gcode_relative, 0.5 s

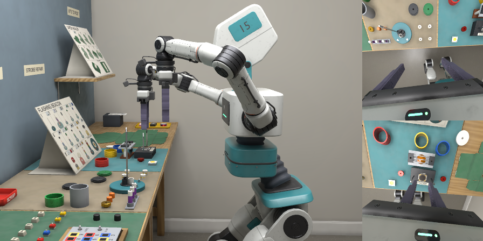R 486 -192 139, 0 0 -100, -15 -99 0, 39. L 397 193 242, 0 0 -100, 0 -100 0, 128. Base. Camera 414 1798 476, -5 -99 -15, -100 5 0

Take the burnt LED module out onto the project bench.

T1 G91 G1 X0.4 Y0.2 Z-43.9
